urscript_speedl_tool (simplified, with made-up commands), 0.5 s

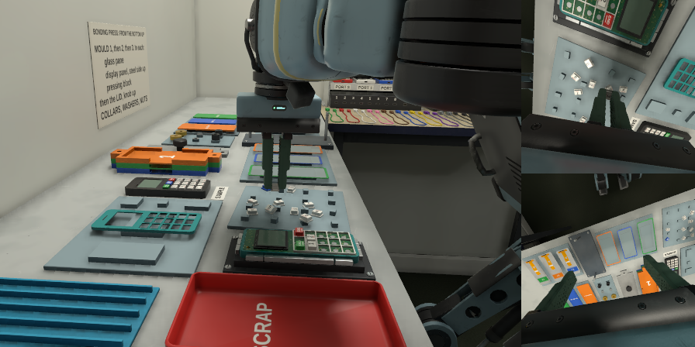R 130 -71 915, 0 100 0, -15 0 -99, 110. L 25 189 563, 0 100 0, -100 0 -4, 9. Base. Camera 250, 1 31 95, 100 -2 0

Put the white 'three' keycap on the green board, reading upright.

right: speedl(in_tool([0.000, 0.000, 0.000, 0.00, 0.00, 0.00]), a=5)
right: rq_move(0)
left: speedl(in_tool([0.179, -0.067, 0.016, -0.01, 0.00, 0.18]), a=5)
left: rq_move(237)
set_base([0.000, 0.000, 0.000])
